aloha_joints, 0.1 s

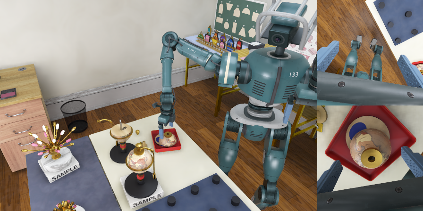R joints 36 116 -86 126 -99 40 117, 173 -485 864, 0 0 -100, -98 20 0, 110. L joints 133 10 -111 66 -47 98 -129, 479 44 1256, 0 0 -100, 0 -100 0, 110. Torso joints 431. Base. Camera 1189 -229 1723, -80 -24 -55, -28 96 -1
[2.324, 0.171, -1.944, 1.150, -0.816, 1.702, -2.256, 1.00, 0.631, 2.025, -1.498, 2.193, -1.733, 0.706, 2.033, 1.00, 0.431, 0.000, 0.000, 0.000]

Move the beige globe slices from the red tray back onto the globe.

[2.324, 0.171, -1.944, 1.149, -0.816, 1.702, -2.256, 1.00, 0.629, 2.018, -1.501, 2.190, -1.741, 0.703, 2.041, 1.00, 0.431, 0.000, 0.000, 0.000]
